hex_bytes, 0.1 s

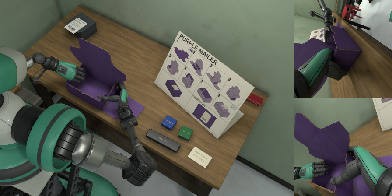R -189 1235 848, -84 16 53, 53 2 84, 96, tips 26 -10 122, 21 109 121, 4 108 124, -12 107 121, -28 105 102. L -346 1270 946, 35 83 44, -82 4 57, 21, tips 15 -32 123, 21 -69 125, 4 -68 124, -12 -65 121, -27 -67 109. Base. Camera 2103, 0 84 54, 100 0 0

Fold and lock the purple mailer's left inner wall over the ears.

8008008008008008000007FA7EE7F78008008008008008008008008008007F380980A8008008068097FBCAE800800800800800800800800800800800800800800800800800800
